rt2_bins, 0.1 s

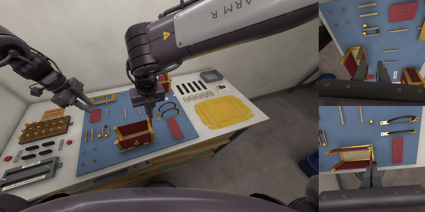R 405 44 229, 3 1 -100, 30 -95 0, 3. L 436 303 216, 2 -34 -94, 100 8 0, 25. Base. Head 0 50. Camera 132 3 589, 64 0 -77, 0 -100 0

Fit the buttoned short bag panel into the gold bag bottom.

0 128 128 126 128 128 128 255 128 128 128 128 128 128 196 128 128 128 128 128
